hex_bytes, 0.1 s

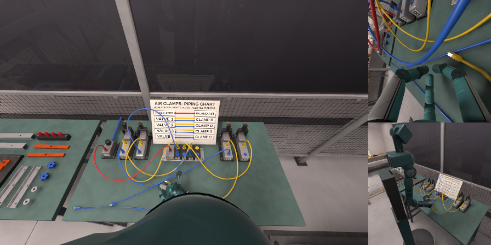R -118 814 214, -71 62 35, 56 79 -27, 11, tips 0 -11 152, 14 8 153, -13 7 153. Base. Head 13 51. Camera 868, 0 78 63, 100 0 0

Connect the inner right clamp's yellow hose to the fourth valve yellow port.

8348257EC8017EE7F1CC2800800800800800800800800800800800800800800
